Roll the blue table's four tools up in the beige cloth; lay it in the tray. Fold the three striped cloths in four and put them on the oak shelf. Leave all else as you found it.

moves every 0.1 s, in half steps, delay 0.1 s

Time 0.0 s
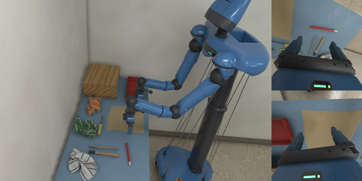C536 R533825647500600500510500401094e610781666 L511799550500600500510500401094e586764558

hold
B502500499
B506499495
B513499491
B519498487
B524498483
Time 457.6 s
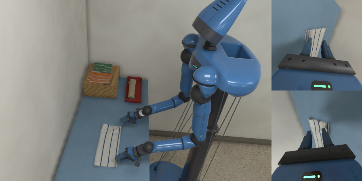C536 R499835602420560504560580497035e618782626 L495835513420560504440420503034e619781516

hold
R502500499
hold
hold
hold
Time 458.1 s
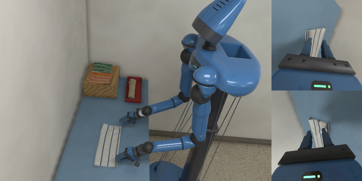C536 R498835602420560504560580497035e618782626 L494835513420560504440420503034e619781516

R507484508494506495500 L497486509506494492500
R515466516490510493500 L495470520513486486500
R520462517487510491500 L495464524516484483500
R520464519487510491500 L497466524516484483500
R516462520487510491500 L495466526514484483500
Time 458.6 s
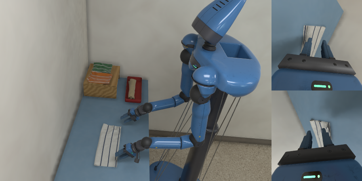C536 R501830604423564505563577488035e621781627 L493830517425566503434426492034e617781514

R514464521489512491500 L494468529514484483500
R514466521489512491500 L494472531516484483500
R513468521487512491500 L494474531516484483500
R511468524487510491500 L493476533514484483500
R509470524487510491500 L494478537514484483500
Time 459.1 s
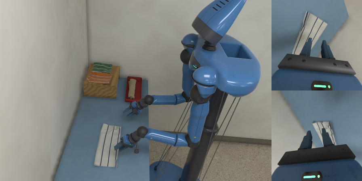C536 R506819611430572504568568471035e625781626 L492821525437578502425441469034e607782514

R505470526488514493500 L494480537512482484500
R504470526486518496500 L492482538510478485500
R504472528484520496500 L492482542510476485500
R505472530486520496500 L492482544511476486500
R505472532486518496500 L493482546509478487500
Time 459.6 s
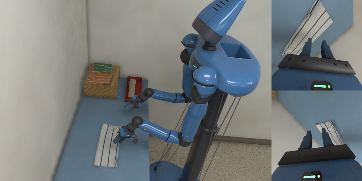C536 R507812617435576504566559454035e624781624 L490816535448586500426455450034e596782516

R505472532484518496500 L493482548508478485500
R505474532484518496500 L492482550510478485500
R503474532487518498500 L490484551511476486500
R504474534487520498500 L491486553509476487500
R503476532486520496500 L491486555508478485500
